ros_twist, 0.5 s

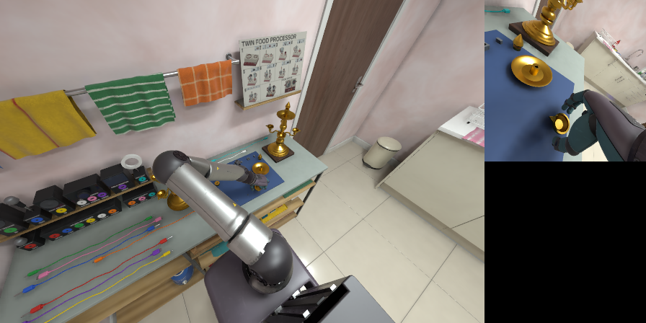R 414 -239 862, -1 -3 -100, -12 -99 3, 54, tips 15 12 124, 23 81 125, 6 82 126, -10 41 66, -21 39 59. Base. Camera 11 113 1654, 58 -35 -74, -52 -86 0

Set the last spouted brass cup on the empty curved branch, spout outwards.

twist: {linear: {x: 0.000, y: 0.000, z: -0.001}, angular: {x: 0.00, y: 0.00, z: 0.01}}
gripper: {position: 0.044}
thumb: {thumb_x: 0.000, thumb_y: 0.010, thumb_z: 0.000}
index: {index_x: 0.000, index_y: -0.012, index_z: 0.000}
middle: {middle_x: 0.000, middle_y: -0.012, middle_z: -0.002}
ring: {ring_x: 0.000, ring_y: 0.000, ring_z: 0.000}
little: {little_x: 0.000, little_y: 0.000, little_z: 0.000}
cmd_vel: {linear: {x: 0.000, y: 0.000}, angular: {z: 0.000}}
